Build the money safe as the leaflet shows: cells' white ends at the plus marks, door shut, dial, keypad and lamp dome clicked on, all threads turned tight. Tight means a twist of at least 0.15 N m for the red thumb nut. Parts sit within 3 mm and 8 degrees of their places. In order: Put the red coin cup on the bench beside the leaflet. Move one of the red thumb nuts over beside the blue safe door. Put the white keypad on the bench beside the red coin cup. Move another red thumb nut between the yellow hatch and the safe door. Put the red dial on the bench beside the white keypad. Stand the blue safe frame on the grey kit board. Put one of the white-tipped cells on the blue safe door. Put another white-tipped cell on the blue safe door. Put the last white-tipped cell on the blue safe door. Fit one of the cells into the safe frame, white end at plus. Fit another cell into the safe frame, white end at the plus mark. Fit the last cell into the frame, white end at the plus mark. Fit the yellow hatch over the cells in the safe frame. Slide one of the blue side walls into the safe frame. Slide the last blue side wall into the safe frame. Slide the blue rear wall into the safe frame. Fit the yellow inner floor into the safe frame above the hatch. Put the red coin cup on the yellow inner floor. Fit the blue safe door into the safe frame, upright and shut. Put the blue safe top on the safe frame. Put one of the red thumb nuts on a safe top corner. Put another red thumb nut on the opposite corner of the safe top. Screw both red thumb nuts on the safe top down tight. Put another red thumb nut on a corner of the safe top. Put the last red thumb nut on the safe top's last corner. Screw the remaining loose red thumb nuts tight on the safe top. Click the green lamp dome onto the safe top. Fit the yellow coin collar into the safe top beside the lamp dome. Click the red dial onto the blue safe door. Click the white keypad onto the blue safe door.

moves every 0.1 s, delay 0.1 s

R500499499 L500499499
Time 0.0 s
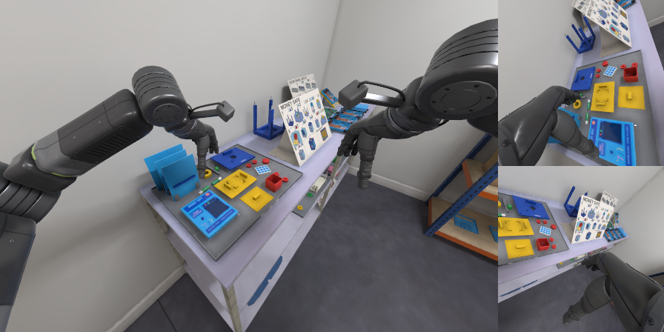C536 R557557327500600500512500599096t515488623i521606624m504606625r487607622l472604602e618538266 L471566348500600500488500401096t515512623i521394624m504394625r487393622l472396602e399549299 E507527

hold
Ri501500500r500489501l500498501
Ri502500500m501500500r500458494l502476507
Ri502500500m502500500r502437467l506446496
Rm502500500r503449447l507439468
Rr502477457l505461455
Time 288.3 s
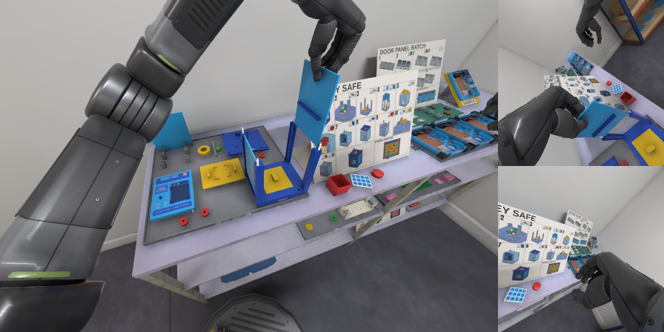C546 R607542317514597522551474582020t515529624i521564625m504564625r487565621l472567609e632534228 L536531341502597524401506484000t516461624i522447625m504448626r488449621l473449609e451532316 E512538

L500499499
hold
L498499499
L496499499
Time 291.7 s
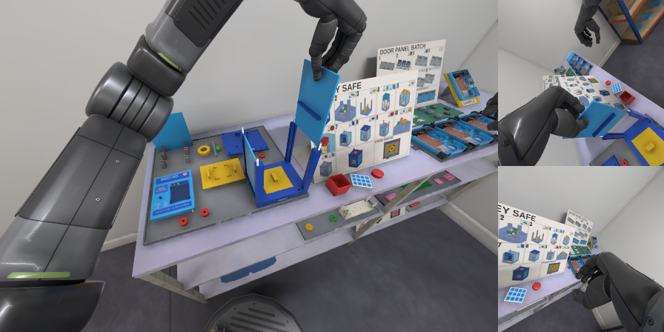C546 R607542317514597522551474582020t515529624i521564625m504564625r487565621l472567609e632534228 L535530341501597525401504485000t516461624i522447625m504449626r488450621l473449609e451532316 E512538

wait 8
L499499500
L499500500
hold
L499500499
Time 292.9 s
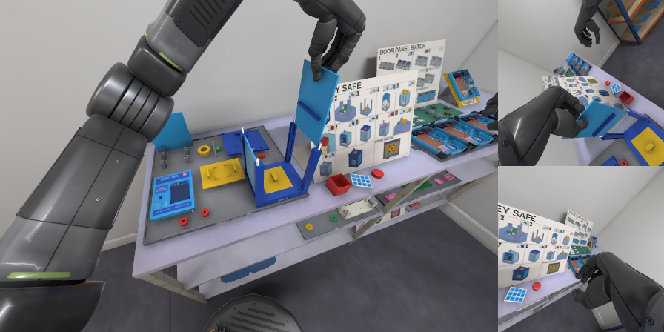C546 R607542317514597522551474582020t515529624i521564625m504564625r487565621l472567609e632534228 L535531341501597524401504486000t516461624i522447625m504449626r488450621l473449609e452532316 E512538

hold
L500499499
L498499499
L496499498
L496500498
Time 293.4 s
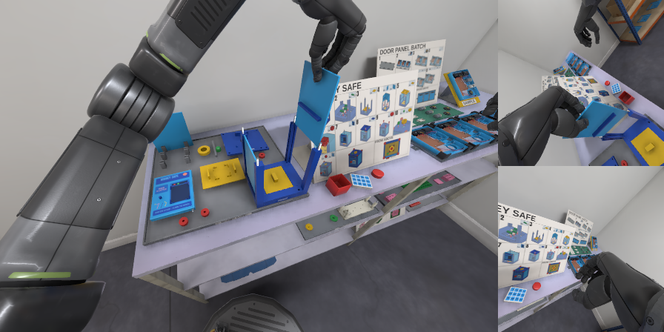C546 R607542317514597522551474582020t515529624i521564625m504564625r487565621l472567609e632534228 L536531341501597524401504486000t516461624i522447625m504449626r488450621l473449609e452532316 E512538

L499500499
L500500501
hold
L499500500500499500500
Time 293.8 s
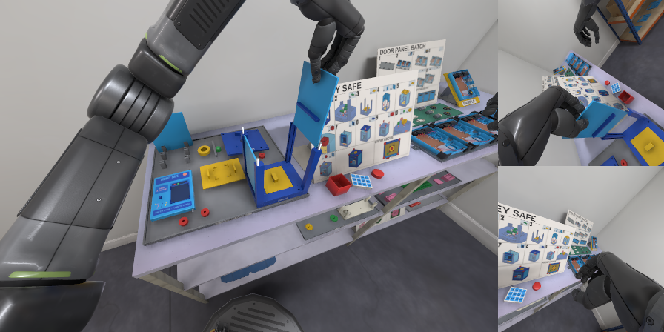C546 R607542317514597522551474582020t515529624i521564625m504564625r487565621l472567609e632534228 L535531341501597524401504486000t516461624i522447625m504449626r488450621l473449609e451533316 E512538

L499501499
L498501498501500500500
L498501497501502500500
L498500497r499500500
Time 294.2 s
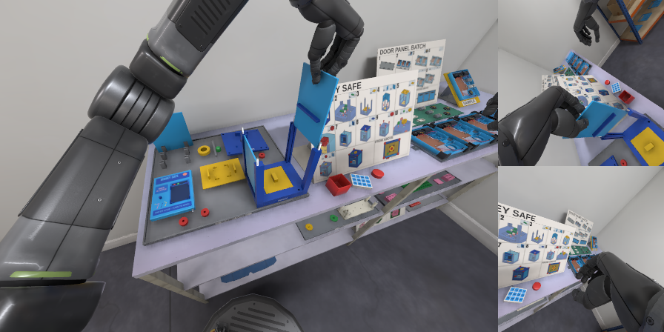C546 R607542317514597522551474582020t515529624i521564625m504564625r487565621l472567609e632534228 L535532342500597524401504485000t516461624i522447625m504449626r488450621l473449609e451533316 E512538

L499500497501500500500
L499500498
hold
L499499499
